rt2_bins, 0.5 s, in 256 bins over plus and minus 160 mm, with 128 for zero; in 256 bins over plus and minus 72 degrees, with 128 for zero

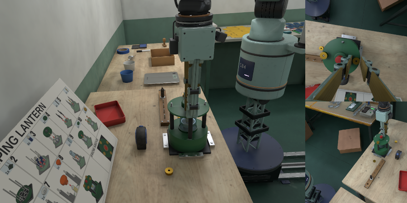R 774 499 181, 0 0 -100, 31 95 0, 31. Base. Camera 1049 998 525, -26 -83 -49, -94 33 -6

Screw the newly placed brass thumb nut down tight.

0 128 128 127 128 128 171 255 128 128 128
